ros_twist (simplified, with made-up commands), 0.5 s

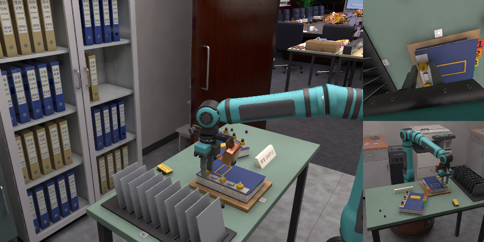R 494 300 80, 0 0 -100, 26 -97 0, 32. Base. Camera -248 1011 695, 72 -58 -38, -62 -78 0

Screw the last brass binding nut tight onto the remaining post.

twist: {linear: {x: 0.000, y: 0.001, z: 0.000}, angular: {x: 0.00, y: 0.00, z: 0.00}}
gripper: {position: 0.000}
cmd_vel: {linear: {x: 0.000, y: 0.000}, angular: {z: 0.000}}
